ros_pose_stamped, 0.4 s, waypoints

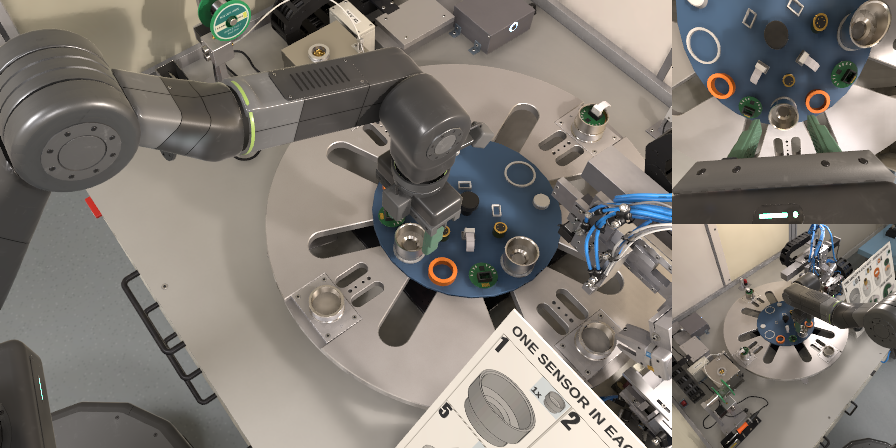R 725 40 70, 0 0 -100, 26 -97 0, 62. Base. Camera 479 -371 877, 16 48 -86, 93 -36 -3
pose: {position: {x: 0.7248, y: 0.0399, z: 0.0701}, orientation: {x: -0.991, y: -0.131, z: -0.001, w: 0.001}}
gripper: {position: 0.0625}
base: {forward: 0.0000, left: 0.0000, turn_left: 0.000}

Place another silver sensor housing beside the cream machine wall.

pose: {position: {x: 0.7254, y: 0.0409, z: 0.0391}, orientation: {x: -0.991, y: -0.131, z: -0.001, w: 0.000}}
base: {forward: 0.0001, left: -0.0001, turn_left: 0.000}
